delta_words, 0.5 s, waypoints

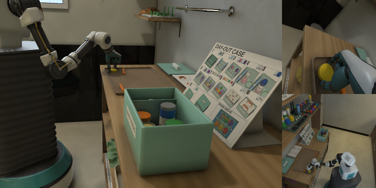R -160 388 1510, 8 100 -4, 39 0 92, 33, tips 15 13 124, 16 78 125, 7 44 67, -10 40 59, -21 40 54. Base. Camera 1186, 2 34 94, 100 -4 0

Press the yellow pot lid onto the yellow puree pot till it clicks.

R right 23 up 33 near 23 cw 5 close 15t501518497i502482497m500501496r499502497l500502497 B500500500
